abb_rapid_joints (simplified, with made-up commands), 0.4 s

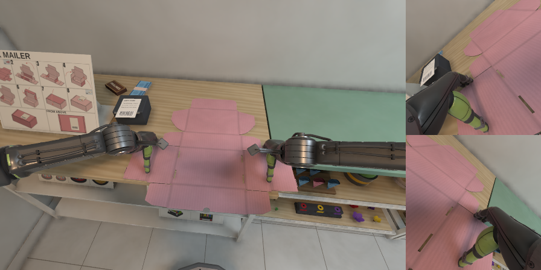R joints 90 43 -118 112 39 -57 90, 483 -164 16, -4 0 -100, 100 3 -4, 96, tips 15 -12 123, 21 106 124, 4 109 125, -13 107 122, -28 104 102. L joints 59 59 -81 115 36 -64 68, 469 235 16, -4 -1 -100, -100 -3 4, 96, tips 15 12 123, 21 -106 124, 4 -107 125, -13 -107 122, -28 -104 102. Torso joints 421. Base. Head 7 48. Camera 100 10 568, 66 8 -75, 12 -99 0
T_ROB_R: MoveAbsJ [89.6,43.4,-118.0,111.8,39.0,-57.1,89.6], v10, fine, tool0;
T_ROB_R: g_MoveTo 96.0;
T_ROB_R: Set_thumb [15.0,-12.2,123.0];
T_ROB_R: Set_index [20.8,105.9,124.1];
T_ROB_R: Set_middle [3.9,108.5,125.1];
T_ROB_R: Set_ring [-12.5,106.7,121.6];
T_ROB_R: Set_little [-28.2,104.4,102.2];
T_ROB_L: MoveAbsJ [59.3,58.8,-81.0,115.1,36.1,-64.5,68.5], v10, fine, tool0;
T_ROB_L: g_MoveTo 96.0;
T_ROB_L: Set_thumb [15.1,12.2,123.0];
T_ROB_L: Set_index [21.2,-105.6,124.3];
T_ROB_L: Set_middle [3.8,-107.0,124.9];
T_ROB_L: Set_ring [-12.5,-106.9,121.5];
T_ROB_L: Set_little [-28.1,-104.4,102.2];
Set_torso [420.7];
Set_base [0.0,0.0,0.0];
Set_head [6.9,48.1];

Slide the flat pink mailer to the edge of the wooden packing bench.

T_ROB_R: MoveAbsJ [87.8,44.5,-118.6,119.8,35.4,-63.2,96.0], v150, fine, tool0;
T_ROB_R: Set_thumb [14.9,-12.0,123.1];
T_ROB_R: Set_index [21.4,104.5,124.9];
T_ROB_R: Set_middle [3.9,99.2,125.9];
T_ROB_L: MoveAbsJ [57.0,63.3,-81.6,120.3,35.0,-63.7,69.1], v100, fine, tool0;
T_ROB_L: Set_thumb [15.1,12.0,123.1];
T_ROB_L: Set_index [21.1,-105.7,124.2];
T_ROB_L: Set_middle [3.7,-100.6,126.1];
Set_torso [422.9];
